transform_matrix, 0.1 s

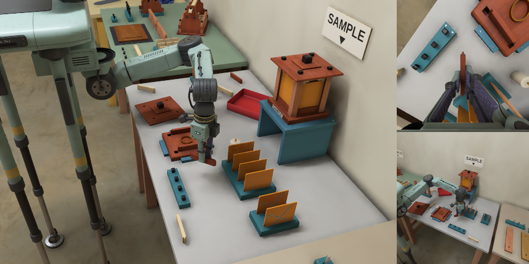R 502 -406 96, 0 -1 -100, 71 71 0, 9. Base. Camera 204 -1265 859, 25 77 -59, 95 -30 2
matrix: -0.707 0.707 0.004 0.502 0.707 0.707 -0.009 -0.406 -0.010 -0.003 -1.000 0.096; gripper: 0.009
base: 0.000 0.000 0.000

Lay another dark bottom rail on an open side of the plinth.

matrix: -0.501 0.865 -0.003 0.518 0.865 0.501 0.001 -0.345 0.003 -0.002 -1.000 0.095; gripper: 0.000
